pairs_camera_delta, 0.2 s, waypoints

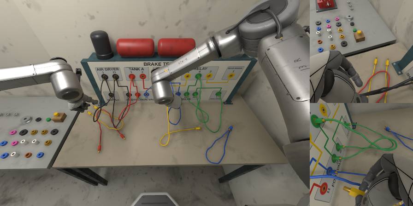R 81 -19 692, -26 -1 97, 91 34 25, 0, tips 18 39 122, 19 63 123, 7 48 68, -11 47 60. L -327 8 620, 34 24 91, 92 -27 -27, 10, tips 17 -32 122, 18 -70 124, 6 -46 80, -11 -43 71. Base. Head -1 47. Camera 704, 0 -68 -73

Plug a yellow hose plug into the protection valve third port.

R: position x=-30 y=+7 z=+50 rotation rx=-5.4 ry=-3.9 rz=-2.5 grip=-1 thumb thumb_x=+2 thumb_y=+20 thumb_z=-10 index index_x=+3 index_y=-17 index_z=-9 middle middle_x=+0 middle_y=-1 middle_z=+1 ring ring_x=+0 ring_y=-1 ring_z=+0 | L: position x=+0 y=+0 z=+0 grip=+1 thumb thumb_x=+0 thumb_y=+0 thumb_z=+0 index index_x=+0 index_y=+0 index_z=+0 middle middle_x=+0 middle_y=+0 middle_z=+0 ring ring_x=+0 ring_y=+0 ring_z=+0 | base forward=+0 left=+0 turn_left=+0.0
